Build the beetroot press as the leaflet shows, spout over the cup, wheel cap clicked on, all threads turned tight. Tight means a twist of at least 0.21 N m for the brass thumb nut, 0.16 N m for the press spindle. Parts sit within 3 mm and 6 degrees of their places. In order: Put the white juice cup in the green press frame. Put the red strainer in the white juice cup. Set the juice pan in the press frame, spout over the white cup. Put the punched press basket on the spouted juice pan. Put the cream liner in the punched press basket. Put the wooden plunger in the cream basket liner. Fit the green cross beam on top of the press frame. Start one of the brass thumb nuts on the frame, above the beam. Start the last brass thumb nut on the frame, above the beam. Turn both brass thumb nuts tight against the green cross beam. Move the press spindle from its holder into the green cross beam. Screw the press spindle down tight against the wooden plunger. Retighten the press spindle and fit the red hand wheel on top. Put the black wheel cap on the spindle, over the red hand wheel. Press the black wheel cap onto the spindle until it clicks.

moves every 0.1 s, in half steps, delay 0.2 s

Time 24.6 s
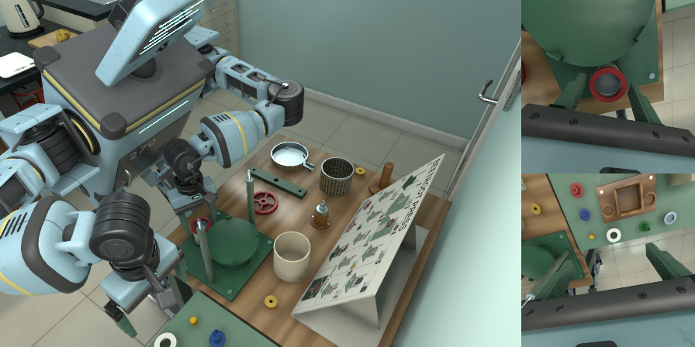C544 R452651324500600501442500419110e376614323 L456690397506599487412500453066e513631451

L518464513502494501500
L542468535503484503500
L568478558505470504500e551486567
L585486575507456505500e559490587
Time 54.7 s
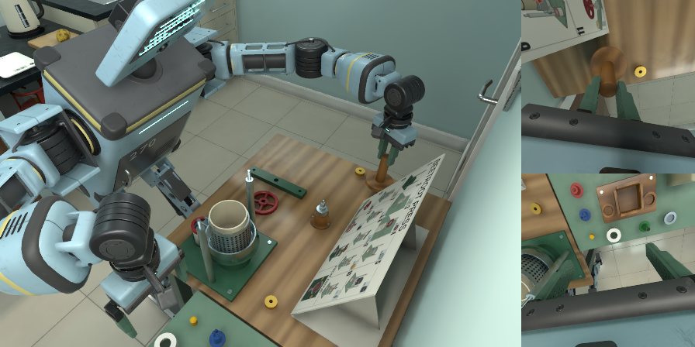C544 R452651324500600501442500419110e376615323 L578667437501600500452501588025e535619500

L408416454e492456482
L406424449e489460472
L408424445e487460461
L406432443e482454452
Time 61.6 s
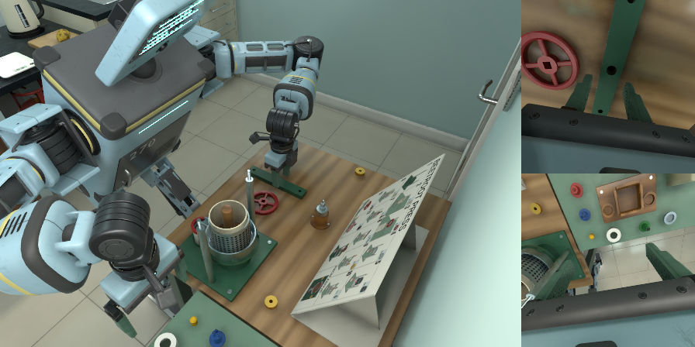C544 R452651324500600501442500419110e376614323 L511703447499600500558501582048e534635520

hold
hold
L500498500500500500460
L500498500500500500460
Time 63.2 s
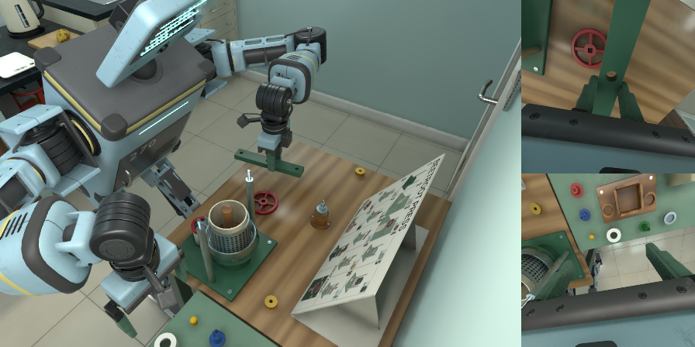C544 R452651324500600501442500419110e376615323 L504669435500600499532501595032e534616506

L466392433500426500500e472428427
L462400425499424502500e463428424
L461408417499422502500e454432418
L459428405500424500500e445440410
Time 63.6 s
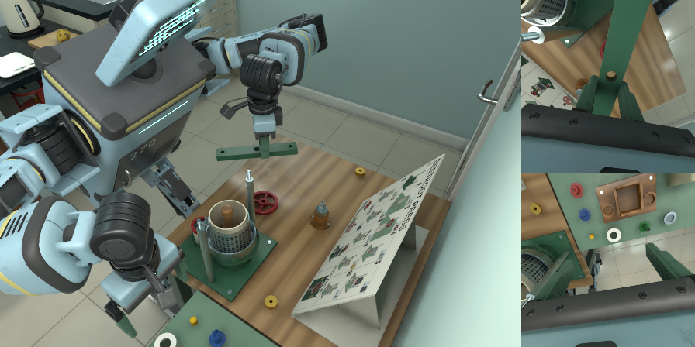C544 R452651324500600501442500419110e376615323 L495643417500600500469500595032e528600489

L459450394500430500500e437454403
L460480386498438499500e436476400
L466506388498448499500e438496405
L477520410497466501500e450510423
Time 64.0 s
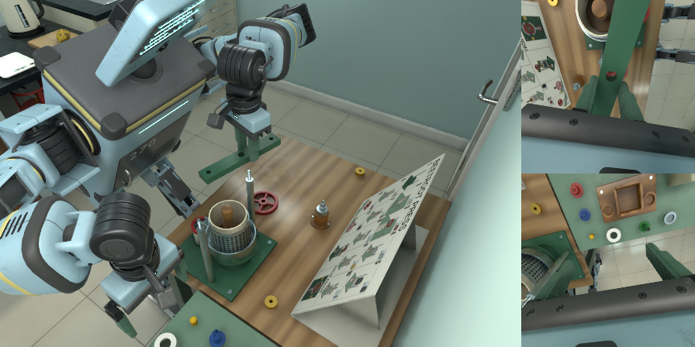C544 R452651324500600501442500419110e376614323 L488635397500600501430499571032e515590468

L487520439497482501500e467514451
L496512471e485508477
L501502492
hold
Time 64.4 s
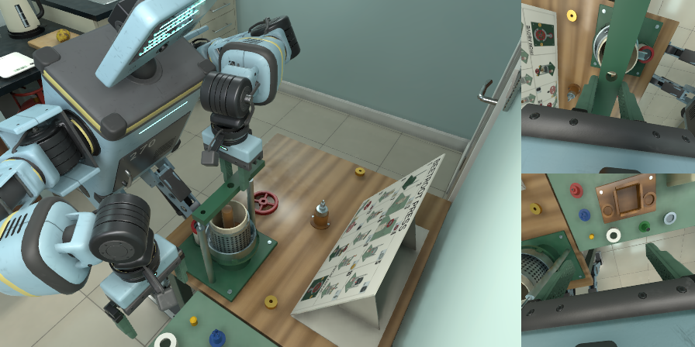C544 R452651324500600501442500419110e376614323 L484639383500600501418499558032e506592456

hold
hold
hold
L488502508
L479508516
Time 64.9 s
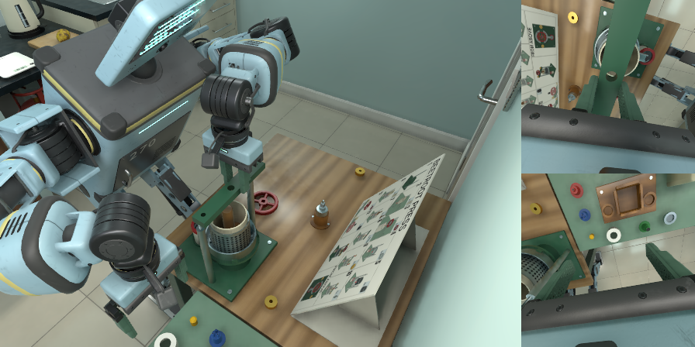C544 R452651324500600501442500419110e376614323 L484639383500600500418500558032e507592456

L481512516
L488512510
L494512504499498502500
L497510501
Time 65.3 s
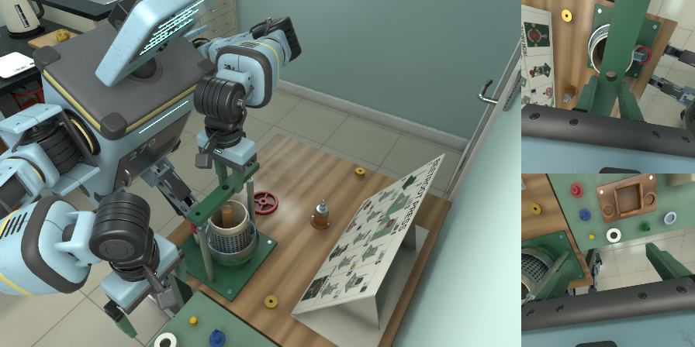C544 R452651324500600501442500419110e376614323 L480643385500600500418500558032e508593457

L500504500
hold
hold
L500510500
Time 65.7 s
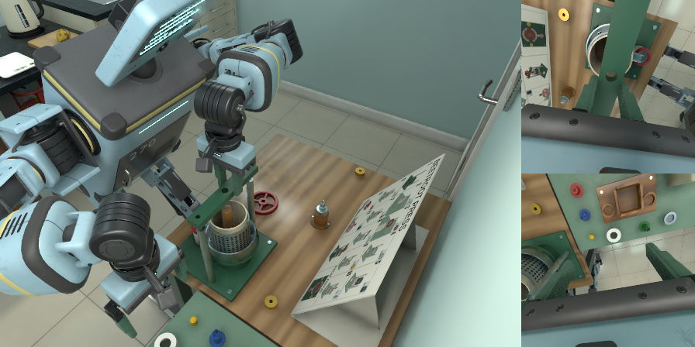C544 R452651324500600501442500419110e376614323 L480644386499600500418499557032e509594457

L500524500
L500526500e503506499
L498516499
L498504499
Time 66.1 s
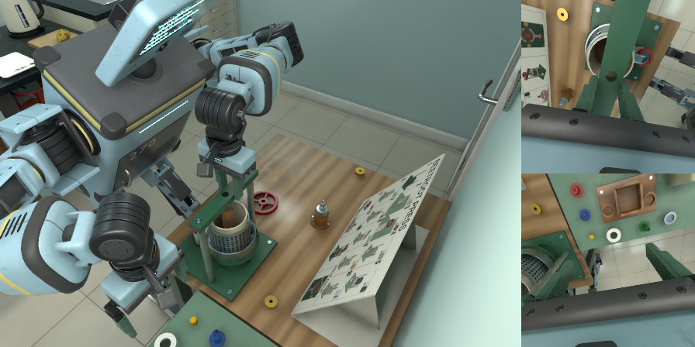C544 R452651324500600501442500419110e376615323 L480649386499600500418499557032e509596457

hold
hold
R500500500500500500460 L500502500500500500512
R500500500500500500460
R500500500500500500460
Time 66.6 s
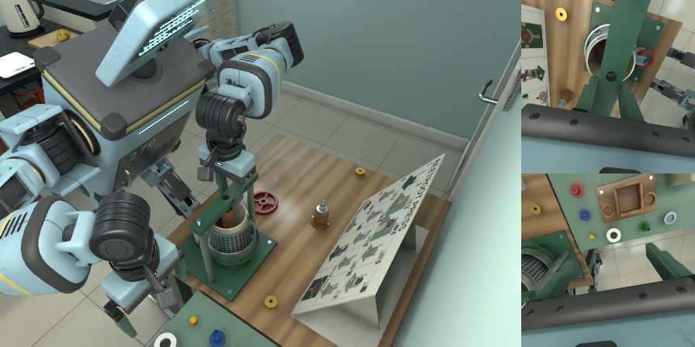C544 R452651324500600501442500419110e376615323 L480650385499600500418499557033e509596457

R500500500500500500460
R500500500500500500471
hold
hold
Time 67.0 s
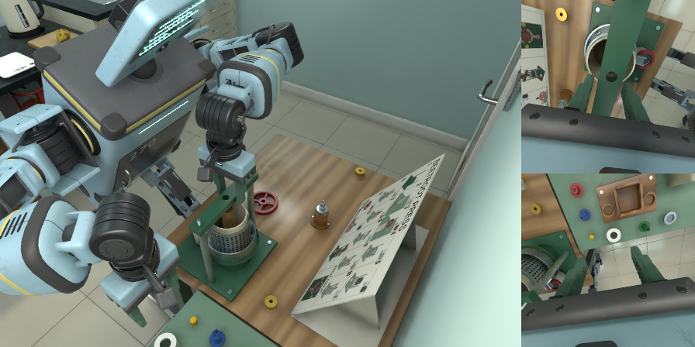C544 R452651324500600501442500419046e376615323 L480650385499600500418500557044e509596457

hold
R502502501 L500498500
R519514501 L500482500
R542526503 L501464503
R567542511 L511462515
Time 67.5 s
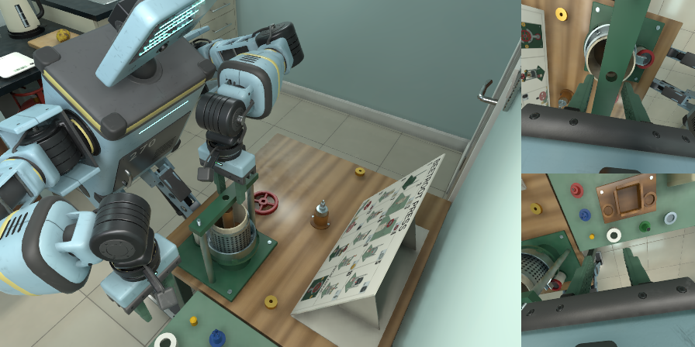C544 R454653324500600501442500419046e378615323 L480647385499600500418499557044e509595457

R585552520 L526470533
R594558530 L544480560e536484561
R593558536500496500500 L556486584
R589558541498480499500 L560496594
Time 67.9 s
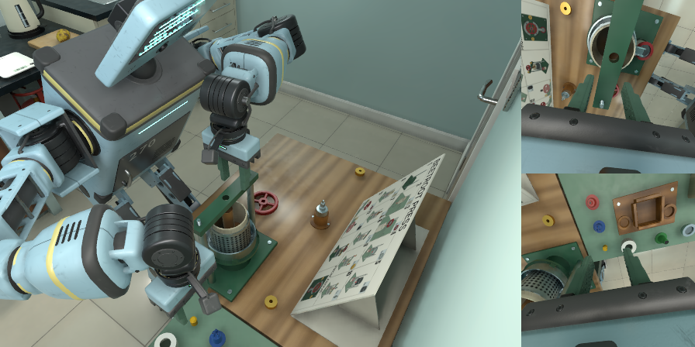C544 R470663328499600501442500419046e394617324 L485642393499600500418500557044e513592465

R588562544498466499500 L561506596e550508598
R583568547500456500500 L557516597e542510602
R573572550501450498500 L553526597
R560578551501450498500 L549534596
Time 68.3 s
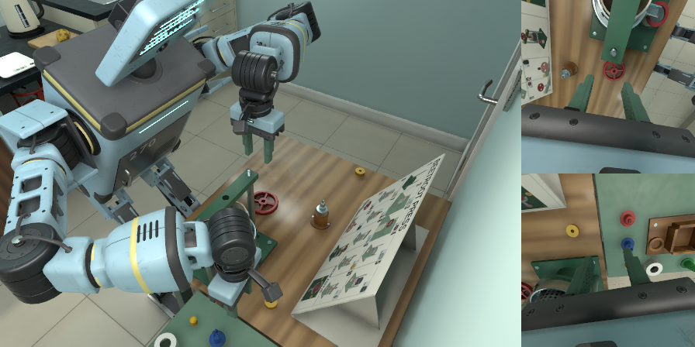C544 R490677338499600500462500408046e413623329 L498643414499600500418500557044e525593487

R550578549500456500500 L543536589
R532564538498470499500 L532530568e513522572
R516546525499482497500 L521522545e506512552
R503524510501492498500 L508510523
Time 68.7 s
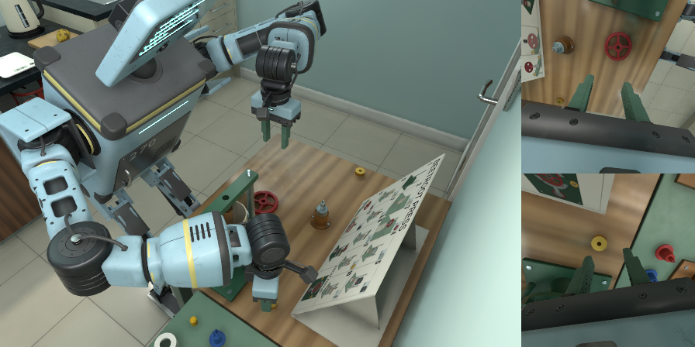C544 R501693348499600500493500400046e425631335 L508650433499600500418500557044e530600507

R499508502
hold
L501500498
R500504500
R499522502 L500500500
